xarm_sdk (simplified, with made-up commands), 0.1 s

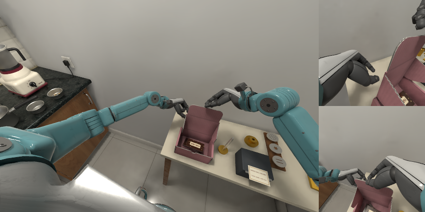R 529 11 1089, -17 68 -72, 99 9 -14, 0, tips 15 39 124, 16 54 126, 6 43 74. L 558 87 944, -11 -73 -68, -99 13 2, 6, tips 15 -31 124, 15 -62 125, 6 -43 74. Base. Camera 109 35 1468, 62 30 -73, 43 -90 0
right.set_servo_cartesian([529.1, 10.8, 1089.0, -169.1, -43.0, 88.0])
right.set_gripper_position(0)
right.move_thumb(15.4, 39.5, 124.3)
right.move_index(16.3, 54.2, 125.6)
right.move_middle(5.7, 43.1, 73.8)
left.set_servo_cartesian([557.6, 86.7, 944.1, 178.2, -47.3, -96.3])
left.set_gripper_position(55)
left.move_thumb(15.2, -31.3, 124.4)
left.move_index(15.4, -61.6, 125.0)
left.move_middle(6.3, -43.4, 74.1)
base.move(0.0, 0.0, 0.0)

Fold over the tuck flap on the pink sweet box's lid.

right.set_servo_cartesian([522.6, 17.9, 1075.4, -171.5, -43.1, 89.6])
right.move_thumb(15.4, 42.4, 124.3)
right.move_index(16.5, 50.8, 125.5)
right.move_middle(5.7, 43.2, 73.9)
left.set_servo_cartesian([558.3, 81.9, 941.1, 178.2, -47.3, -96.2])
left.move_thumb(15.4, -31.0, 124.4)
left.move_index(15.2, -62.2, 125.1)
left.move_middle(6.3, -43.3, 74.0)
base.move(0.2, 0.1, 0.0)
